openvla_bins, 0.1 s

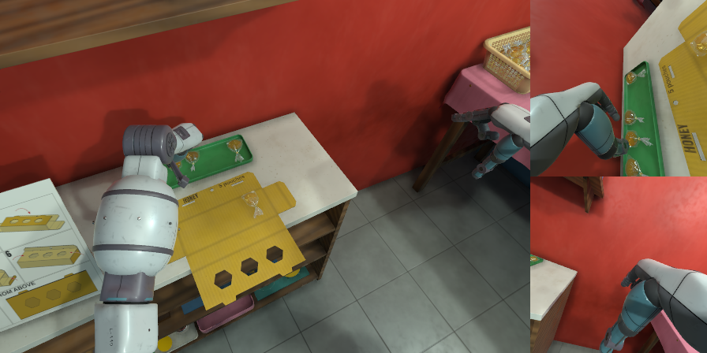R 470 -77 751, -24 26 94, -22 -95 20, 83, tips 21 -14 152, 22 126 154, 8 54 93. L -240 -62 913, -39 30 87, -56 67 -48, 27, tips 21 -25 153, 22 -91 155, 9 -55 93. Base. Camera 782, -1 -59 -81

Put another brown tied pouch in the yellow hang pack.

128 128 128 128 128 128 179 128 128 128 128 128 128 128 128 128 128 127 128 129 127 126 58 128 128 128 128 128 128 128 128 128 128 128 128
